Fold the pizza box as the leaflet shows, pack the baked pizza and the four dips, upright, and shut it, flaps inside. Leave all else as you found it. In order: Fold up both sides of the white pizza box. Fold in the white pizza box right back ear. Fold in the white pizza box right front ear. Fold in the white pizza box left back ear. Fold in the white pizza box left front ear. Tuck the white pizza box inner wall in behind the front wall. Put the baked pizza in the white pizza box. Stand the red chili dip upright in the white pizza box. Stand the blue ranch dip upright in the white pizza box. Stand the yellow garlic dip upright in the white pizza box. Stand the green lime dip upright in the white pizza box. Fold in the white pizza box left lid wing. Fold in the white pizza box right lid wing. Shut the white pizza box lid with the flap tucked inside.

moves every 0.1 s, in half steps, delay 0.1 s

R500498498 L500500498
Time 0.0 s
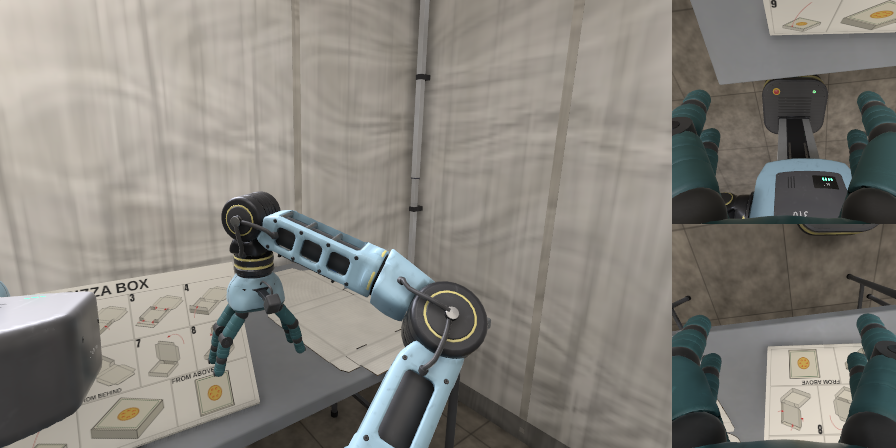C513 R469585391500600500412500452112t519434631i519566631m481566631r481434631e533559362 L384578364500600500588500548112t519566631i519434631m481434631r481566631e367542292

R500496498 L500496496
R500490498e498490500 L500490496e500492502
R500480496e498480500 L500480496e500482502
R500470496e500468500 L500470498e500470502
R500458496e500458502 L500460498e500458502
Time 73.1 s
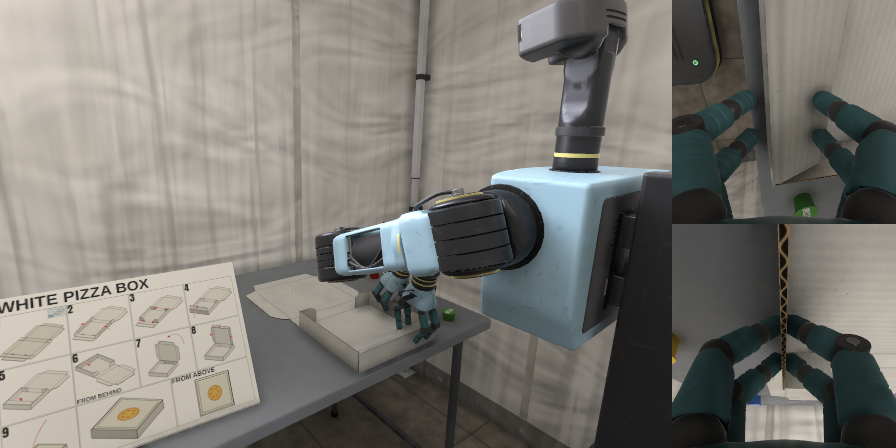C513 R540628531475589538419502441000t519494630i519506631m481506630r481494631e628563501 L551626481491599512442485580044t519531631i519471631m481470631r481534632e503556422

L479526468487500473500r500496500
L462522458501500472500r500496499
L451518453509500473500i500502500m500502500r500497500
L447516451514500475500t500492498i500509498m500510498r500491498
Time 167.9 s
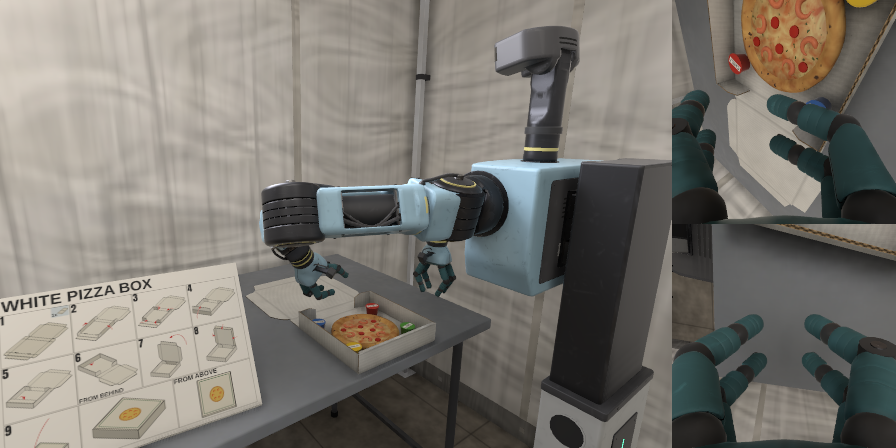C513 R574611519500600500426500568032t519476631i519524631m481524631r481477631e647570538 L495602489540581544446559440046t518495624i519433630m481430629r481496621e484530395

Li500497499
hold
hold
hold
B505505497
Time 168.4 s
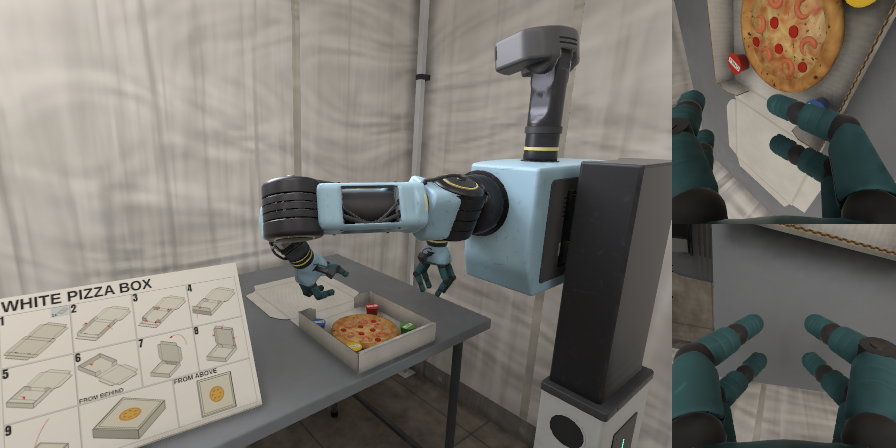C513 R574611519500600500426500568032t519476631i519524631m481524631r481477631e647570538 L495602489540581543446559440049t518495624i519430629m481429629r481496621e484529395

B512514492
B520524487
B527532483
B534538479
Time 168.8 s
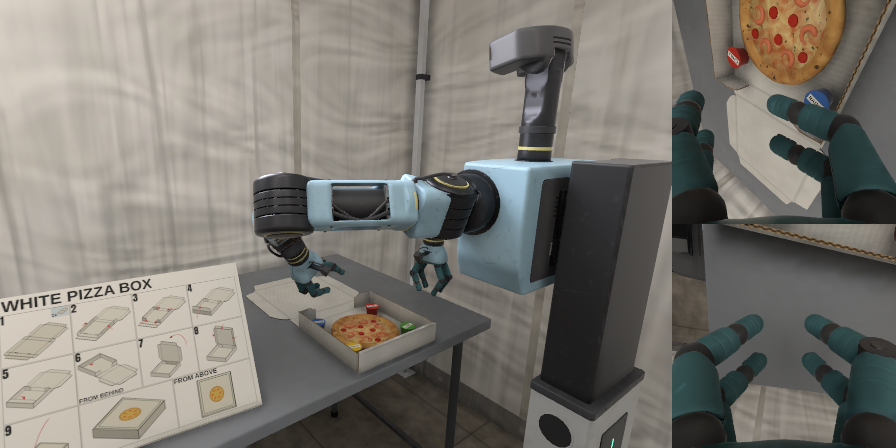C513 R570611521499600500428500569032t519476631i519524631m481524631r481477631e642570538 L490602492540581542444559441049t518495624i519430629m481429629r481496621e476529399

B539543476
B542547474
B543549473
L502498498 B543548472
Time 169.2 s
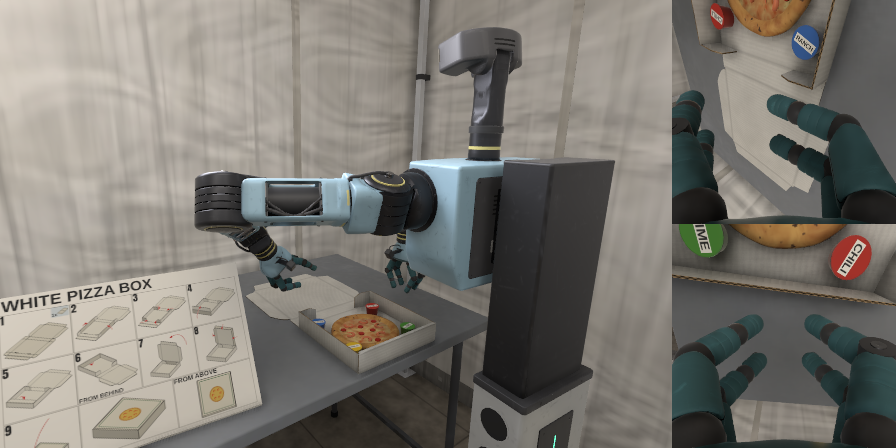C513 R551611526500600500433500574032t519476631i519524631m481524631r481477631e625570539 L469602504544581539440559445049t518495624i519430629m481429629r481496621e450529411

B542546473
B538543476
B533538479
B527531483
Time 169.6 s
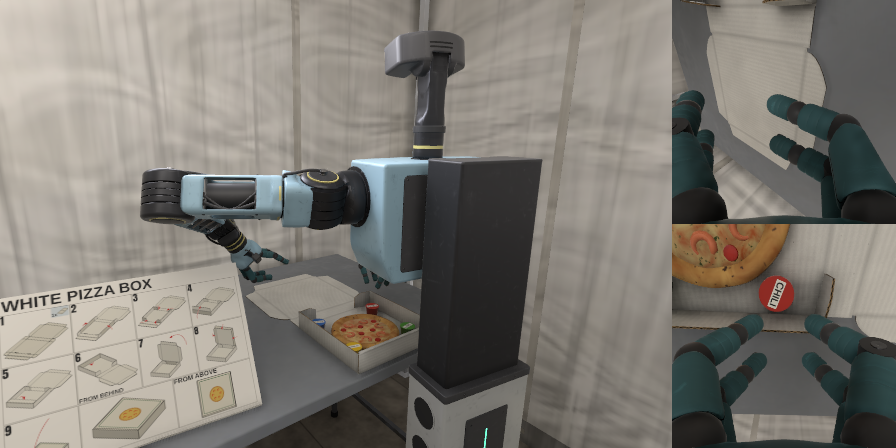C513 R531611534500600500439500579032t519476631i519524631m481524631r481477631e607570541 L449602519547581536436559450049t518495624i519430629m481429629r481496621e422529428

B520523488
B512514493
hold
hold
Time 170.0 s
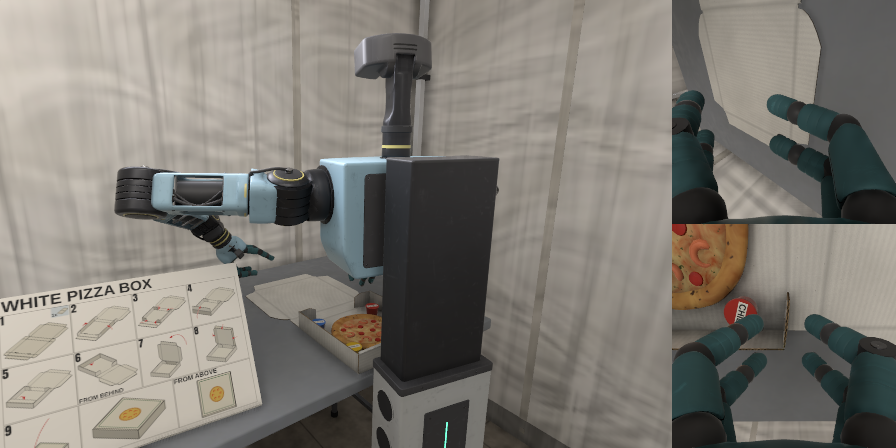C513 R521611539500600500442500581032t519476631i519524631m481524631r481477631e598570542 L438602526548581534435559453049t518495624i519430629m481429629r481496621e408529436

hold
hold
hold
hold
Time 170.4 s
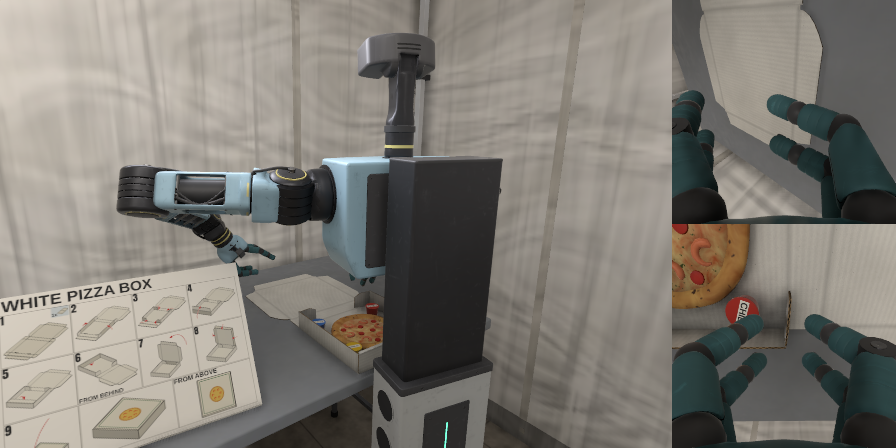C513 R522611539499600500442500581032t519476631i519524631m481524631r481477631e597570542 L439602526548581534434559453049t518495624i519430629m481429629r481496621e408529436

hold
hold
L508526501
Re498500500 L511556505e499520526
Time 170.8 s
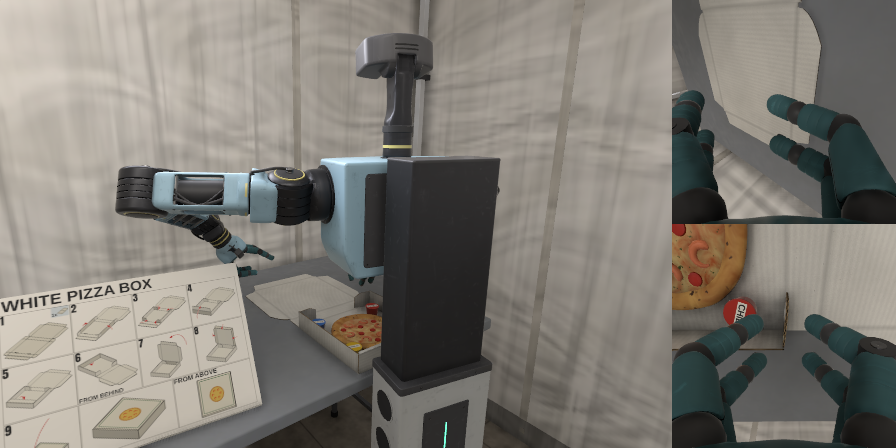C513 R522611539500600500442500581032t519476631i519524631m481524631r481477631e597570542 L439602526548581534434559453049t518495624i519430629m481429629r481496621e408529437

L511582505e501530530
L508584501
L506562497502500502500
hold
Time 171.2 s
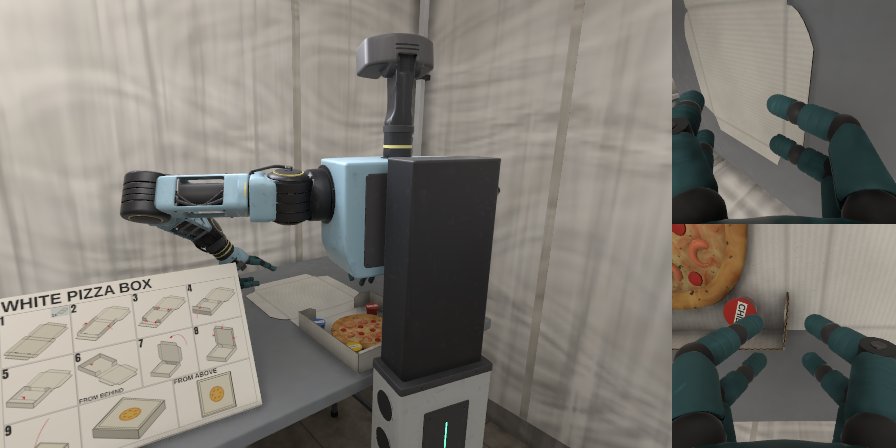C513 R522611539500600500442500581032t519476631i519524631m481524631r481477631e597570542 L440613527549581534435559453049t518495624i519430629m481429629r481496621e408533441

L502510498
hold
L502500500
hold
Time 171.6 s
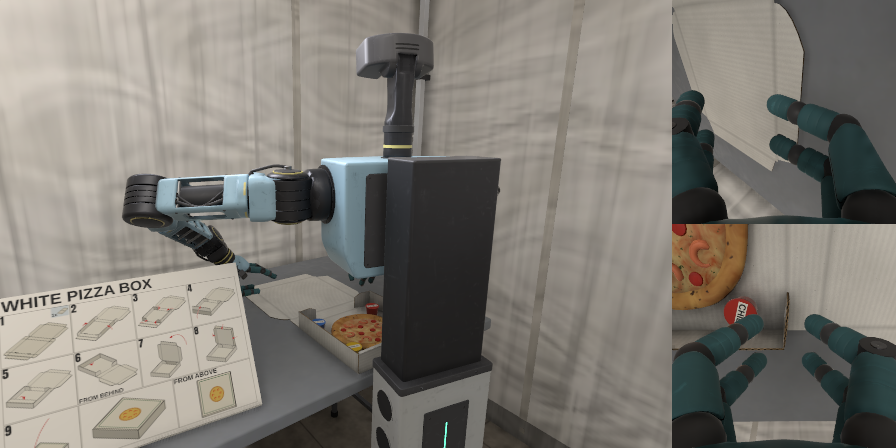C513 R522611539500600500442500581032t519476631i519524631m481524631r481477631e597570542 L440617527548581535434559454049t518495624i519430629m481429629r481496621e408534442

R502510500500498500500 L502512498
R504528498500496500500 L500534498
R506546497500492500500 L500554498498500500500
R506556499500492500500 L498566500
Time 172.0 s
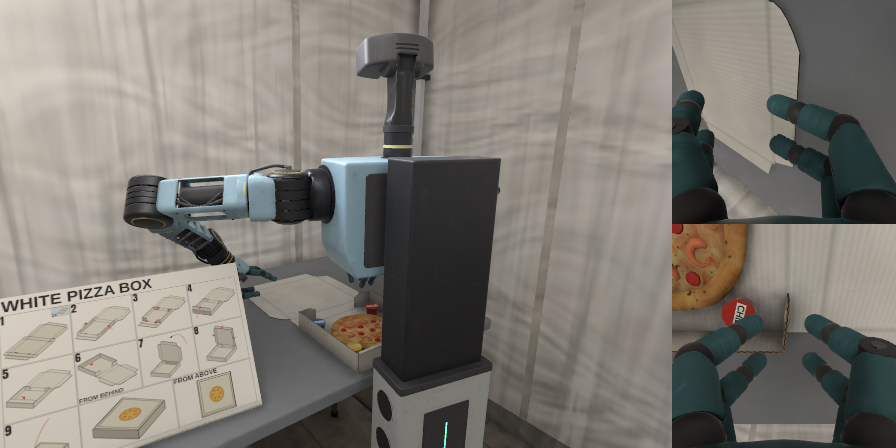C513 R522614539500600500441500581032t519476631i519524631m481524631r481477631e597570542 L440621527548581534434559453049t518495624i519430629m481429629r481496621e408535443

R506558499500490500500 L498570500
R506558499502490500500 L498572498500500502500
R506548497 L500560498e507526527
R504530498 L500536498e504514522
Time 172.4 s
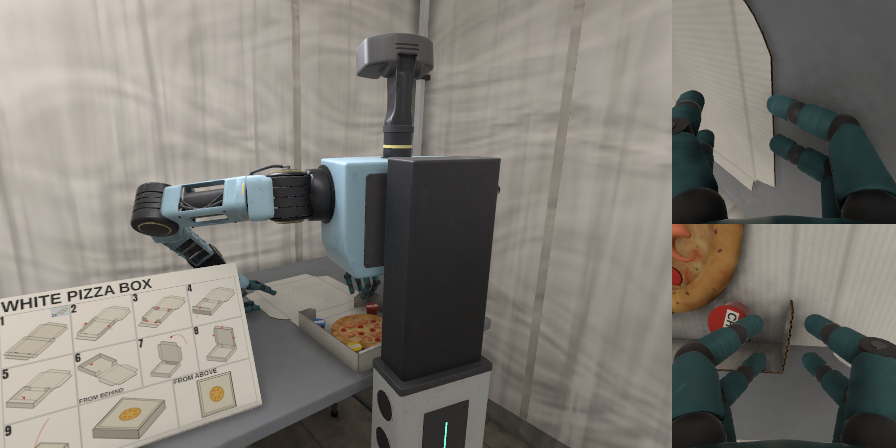C513 R523624539500600500436500577032t519476631i519524631m481524631r481477631e599572540 L439632527548581533434559453049t518495624i519430629m481429629r481496621e409539448

R504512498500498502500 L500516498
hold
hold
R502500500
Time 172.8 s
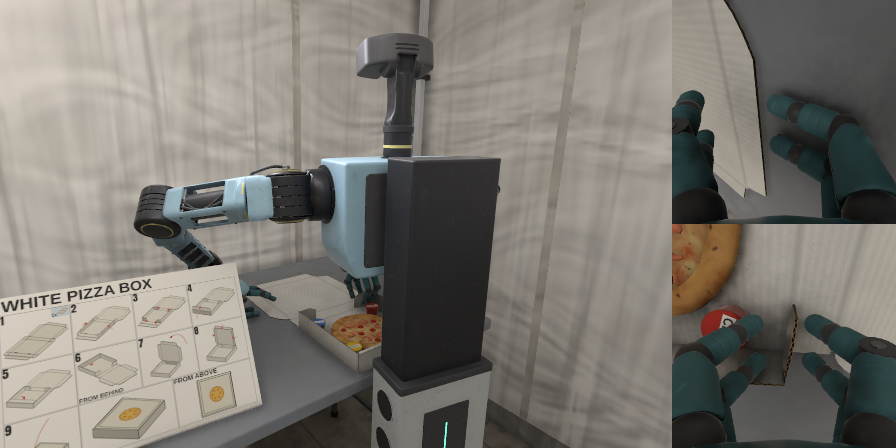C513 R523626539500600500435500576032t519476631i519524631m481524631r481477631e599573539 L439636527548581534434559453049t518495624i519430629m481429629r481496621e409541450

Rt500506500i500495500m500495500r500505500
hold
Rt500506500m500494500r500506500
Rt500506500i500495500m500494500r500506500
Rt500506500i500495500m500495500r500505500
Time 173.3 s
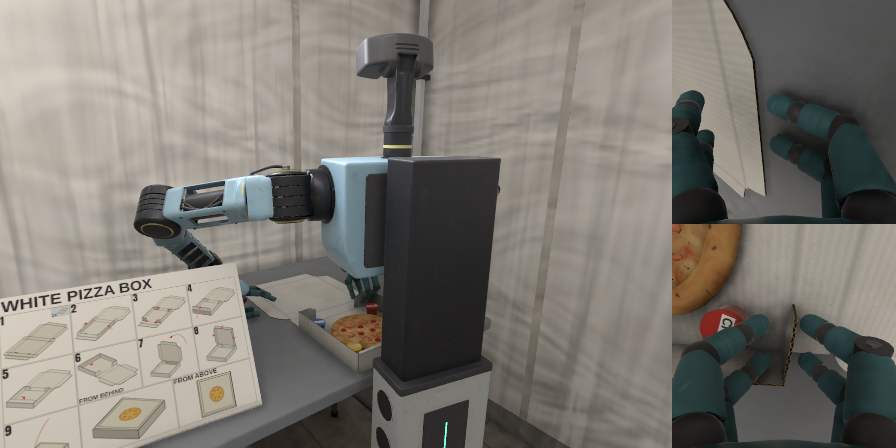C513 R523626539500600500435500576022t519482631i519520631m481520631r481481631e599573539 L439636527548581534434559453049t518495624i519430629m481429629r481496621e409541450

Rt500506500m500494500r500506500
Rt500506500i500495500m500494500r500506500
Rt500506500i500495500m500495500r500506500
Rt500506500i500495500m500494500r500506500
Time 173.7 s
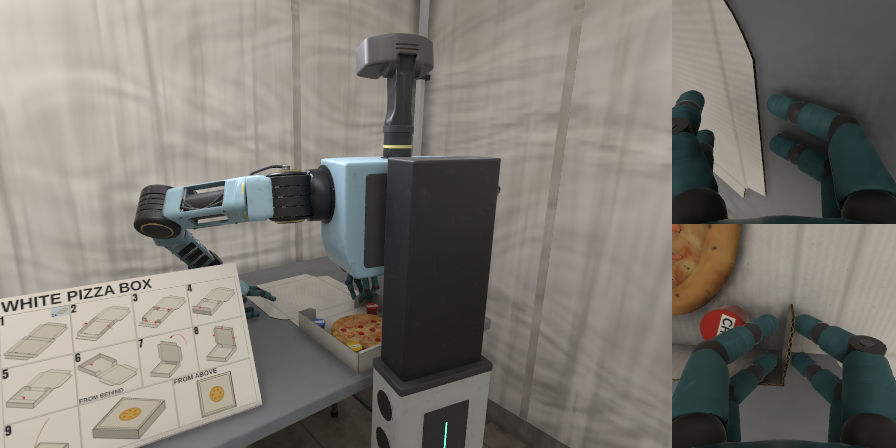C513 R523626539500600500435500576011t519489631i519515631m481514631r481487631e599573539 L439636527548581534434559453049t518495624i519430629m481429629r481496621e409541450

Rt500506500i500495500m500494500r500506500
R502498498i500495500m500494500r500506500
R504488496504500502500t500502499i500499499m500498499r500502499
R504478496507500505500t500510494i500485493m500485492r500515492
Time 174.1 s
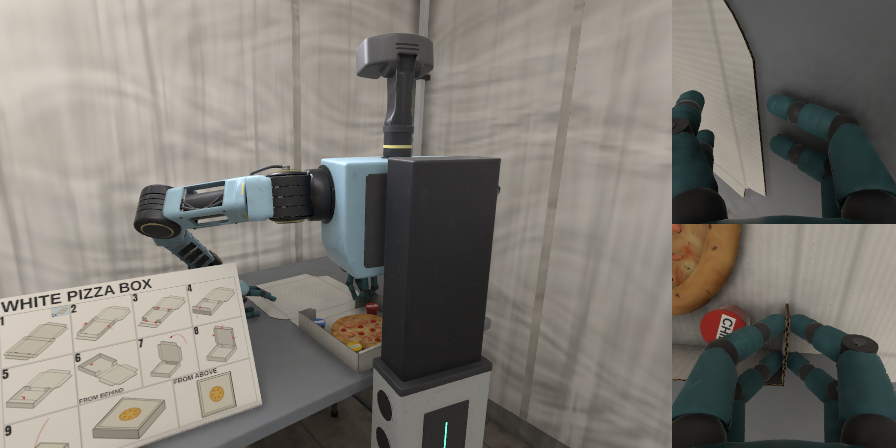C513 R523626539500600500435500576001t519495632i519511631m481508632r481492632e599573539 L439636527548581534434559453049t518495624i519430629m481429629r481496621e409541450

R505470493511500507500t500519488i500472483m500472481r500528481
R505466493511500509500t500524484i500464475m500464473r500536473
R507464493511500509500i500465475
R505464493511500509500r500534474
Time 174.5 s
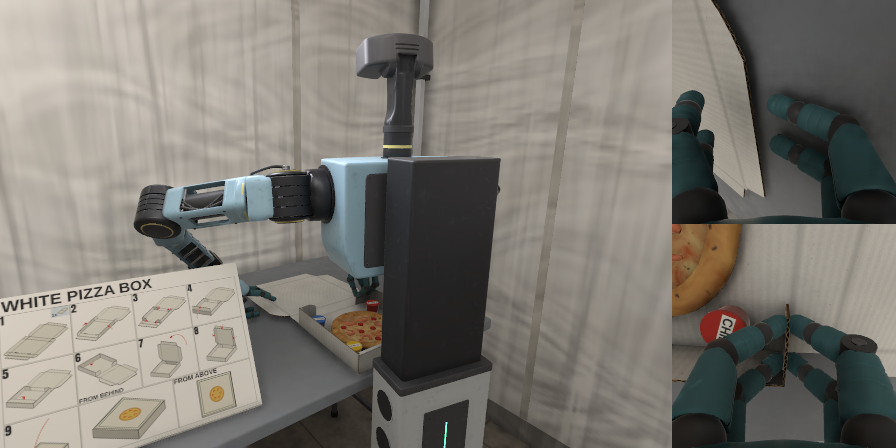C513 R523623538497600505435494576000t519497630i519510630m481507631r481494631e601573540 L439636527548581534434559453049t518495624i519430629m481429629r481496621e409541450

R504474496
hold
hold
R502496498
